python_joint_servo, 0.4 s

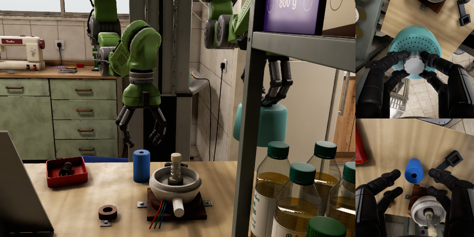R joints -17 -13 59 67 120 148 34, 470 -78 115, 0 0 -100, -23 97 0, 47, tips 18 -32 146, 18 32 147, -18 32 147, -18 -32 146. L joints 0 14 69 36 105 165 131, 581 199 252, 0 0 -100, -90 -44 0, 18, tips 19 16 146, 18 -18 146, -18 -15 146, -18 13 145. Torso joints 833. Base. Camera 1284 -79 409, -95 11 -28, 11 99 2
right.servo_j([-0.300, -0.219, 1.023, 1.162, 2.095, 2.575, 0.596])
right.gripper.move(0.047)
right.move_thumb(0.018, -0.032, 0.146)
right.move_index(0.018, 0.032, 0.147)
right.move_middle(-0.018, 0.032, 0.147)
right.move_ring(-0.018, -0.032, 0.146)
left.servo_j([0.003, 0.242, 1.204, 0.623, 1.840, 2.872, 2.289])
left.gripper.move(0.018)
left.move_thumb(0.019, 0.016, 0.146)
left.move_index(0.018, -0.018, 0.146)
left.move_middle(-0.018, -0.015, 0.146)
left.move_ring(-0.018, 0.013, 0.145)
torso.move(0.833)
base.move(0.000, 0.000, 0.000)

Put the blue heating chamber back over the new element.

right.servo_j([-0.296, -0.199, 0.927, 1.200, 2.160, 2.493, 0.657])
right.gripper.move(0.048)
right.move_ring(-0.018, -0.031, 0.146)
left.servo_j([0.003, 0.243, 1.205, 0.622, 1.840, 2.872, 2.289])
left.gripper.move(0.003)
left.move_thumb(0.016, -0.012, 0.130)
left.move_index(0.024, 0.021, 0.122)
left.move_middle(-0.012, 0.020, 0.125)
left.move_ring(-0.012, -0.019, 0.126)
